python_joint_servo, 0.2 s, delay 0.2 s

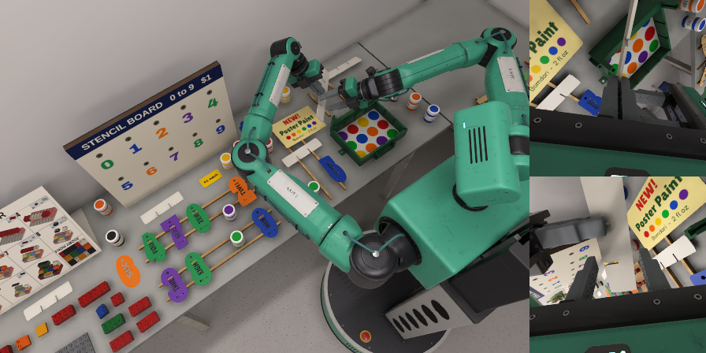R joints 85 44 -87 124 -131 49 -42, 576 -29 192, 56 59 -58, -40 -42 -82, 52. L joints 90 14 -83 67 121 -90 11, 626 -37 194, -40 -41 -82, -57 -59 57, 2. Torso joints 569. Base. Camera 4 526 1221, 40 -20 -89, -55 -83 -7
right.servo_j([1.486, 0.768, -1.517, 2.171, -2.278, 0.847, -0.734])
right.gripper.move(0.052)
left.servo_j([1.565, 0.248, -1.447, 1.167, 2.114, -1.574, 0.187])
left.gripper.move(0.002)
torso.move(0.569)
base.move(0.000, 0.000, 0.000)

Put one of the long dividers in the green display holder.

right.servo_j([1.612, 0.958, -1.576, 2.154, -1.823, 0.856, -1.232])
left.servo_j([1.571, 0.238, -1.454, 1.195, 2.087, -1.567, 0.169])
left.gripper.move(0.000)
